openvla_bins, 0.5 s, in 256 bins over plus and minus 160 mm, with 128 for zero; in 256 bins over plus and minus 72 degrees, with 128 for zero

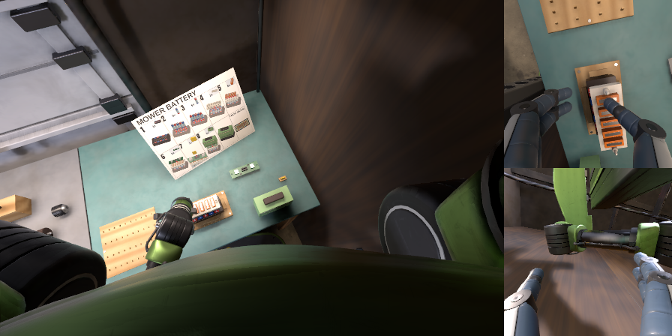R 229 248 459, 3 -25 -97, 9 97 -24, 126, tips 0 -75 146, 12 74 147, -12 74 147. L -224 180 809, -9 39 92, -11 -92 38, 45, tips 0 32 146, 12 -31 147, -12 -30 146. Base. Head -7 68. Camera 1794, 0 -37 -93

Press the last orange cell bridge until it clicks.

128 128 128 128 128 128 255 128 128 128 128 128 128 128 128 128 129 132 137 128 128 128 92 128 128 128 128 128 128 128 128 128 128 128 128 128 128
